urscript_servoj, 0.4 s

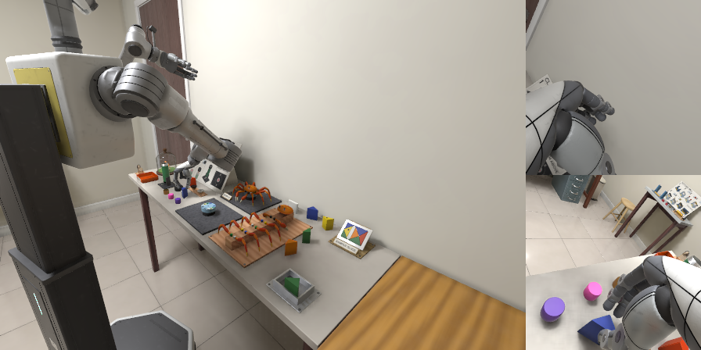R joints 51 13 -64 62 -94 58 115, 511 137 57, -1 0 -100, -28 96 0, 24, tips 15 31 134, 26 71 135, 7 71 135, -11 43 71. L joints 69 53 -18 126 -123 90 -39, 573 73 633, 46 -84 -29, -79 -53 31, 104, tips 9 10 133, 25 -112 135, 6 -113 135, -11 -113 131. Torso joints 861. Base. Camera -318 -827 570, 81 47 -35, 51 -86 2
servoj([0.8916, 0.2200, -1.1177, 1.0769, -1.6353, 1.0125, 2.0150]) # right
rq_move(197) # right
set_thumb([0.015, 0.031, 0.134]) # right
set_index([0.026, 0.071, 0.135]) # right
set_middle([0.007, 0.071, 0.135]) # right
set_ring([-0.011, 0.043, 0.071]) # right
servoj([1.1984, 0.9297, -0.3200, 2.1960, -2.1499, 1.5778, -0.6887]) # left
rq_move(0) # left
set_thumb([0.009, 0.010, 0.133]) # left
set_index([0.025, -0.112, 0.135]) # left
set_middle([0.006, -0.113, 0.135]) # left
set_ring([-0.011, -0.113, 0.131]) # left
set_torso([0.861])
set_base([0.000, 0.000, 0.0000])

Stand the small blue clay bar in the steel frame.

servoj([0.8783, 0.2065, -1.1207, 1.0429, -1.6330, 0.9993, 1.9822]) # right
rq_move(218) # right
set_thumb([0.016, 0.035, 0.134]) # right
set_index([0.026, 0.066, 0.135]) # right
set_middle([0.007, 0.067, 0.135]) # right
set_base([0.000, 0.000, -0.0002])
